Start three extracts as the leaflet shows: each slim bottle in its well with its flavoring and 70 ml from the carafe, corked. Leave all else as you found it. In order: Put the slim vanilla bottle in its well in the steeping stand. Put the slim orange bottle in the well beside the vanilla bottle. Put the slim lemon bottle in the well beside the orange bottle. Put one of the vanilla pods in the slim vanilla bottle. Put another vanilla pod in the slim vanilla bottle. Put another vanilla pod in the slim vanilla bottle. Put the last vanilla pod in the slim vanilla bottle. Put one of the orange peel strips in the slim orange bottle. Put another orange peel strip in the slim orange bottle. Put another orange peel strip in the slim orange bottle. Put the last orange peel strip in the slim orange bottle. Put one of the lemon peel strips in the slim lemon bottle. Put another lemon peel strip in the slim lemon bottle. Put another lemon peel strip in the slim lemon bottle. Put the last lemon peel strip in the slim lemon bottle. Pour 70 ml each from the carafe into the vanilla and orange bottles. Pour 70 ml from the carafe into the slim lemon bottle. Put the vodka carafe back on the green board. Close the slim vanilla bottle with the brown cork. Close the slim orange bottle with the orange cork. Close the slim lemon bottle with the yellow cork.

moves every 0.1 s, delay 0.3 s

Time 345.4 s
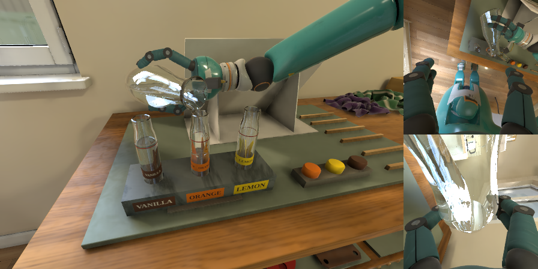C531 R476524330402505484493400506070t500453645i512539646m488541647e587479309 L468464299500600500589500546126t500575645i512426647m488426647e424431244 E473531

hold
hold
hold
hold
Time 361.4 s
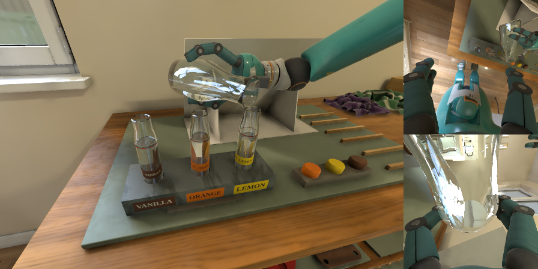C531 R498521333402500482500400499070t500453645i512539646m488541647e599475304 L468464299500600500589500546126t500575645i512426647m488426647e424431244 E473531

hold
hold
hold
hold
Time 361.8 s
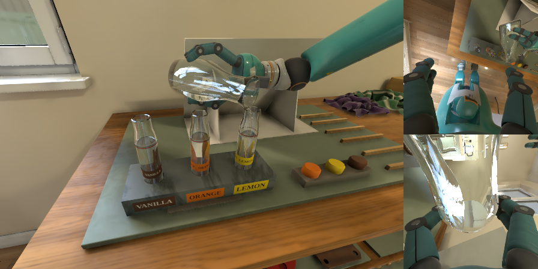C531 R498521333402500482500400499070t500453645i512539646m488541647e599475304 L468464299500600500589500546126t500575645i512426647m488426647e424431244 E473531

R500504501497500497500
R499509501494500494500
R499510501492500492500
R499509501492500492500
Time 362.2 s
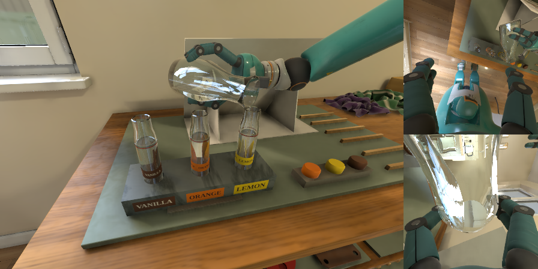C531 R498522334402501482499400501070t500453645i512539646m488541647e599475304 L468464299500600500589500546126t500575645i512426647m488426647e424431244 E473531

R499506500493500493500
R500504500494500493500
hold
hold
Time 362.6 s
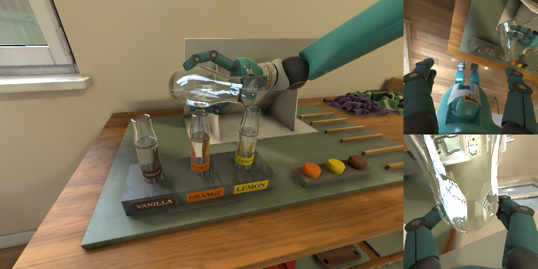C531 R498526334402510482488402513070t500453645i512539646m488541647e597473305 L468464299500600500589500546126t500575645i512426647m488426647e424431244 E473531

hold
hold
hold
hold
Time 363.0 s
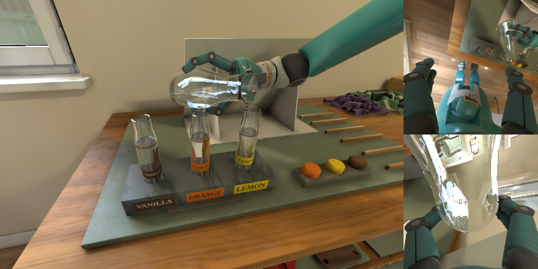C531 R498527334403513481484402515070t500453645i512539646m488541647e597472306 L468464299500600500589500546126t500575645i512426647m488426647e424431244 E473531

hold
hold
hold
hold
